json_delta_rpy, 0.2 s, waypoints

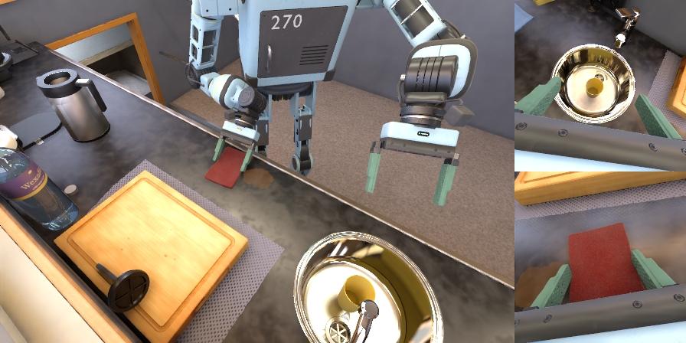R 343 -273 840, 63 -47 -62, -59 -81 0, 89. L 672 32 1062, 65 -28 -71, -41 -91 -1, 110. Camera 894 -286 1451, -63 12 -77, 18 98 0

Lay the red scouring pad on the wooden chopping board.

{"right": {"position": {"x": 0.1, "y": 0.1, "z": 1.0}, "rotation": {"roll": -0.1, "pitch": 0.1, "yaw": -0.5}}, "left": {"position": {"x": -0.1, "y": 0.7, "z": 0.5}, "rotation": {"roll": 0.0, "pitch": -0.9, "yaw": 0.0}}}
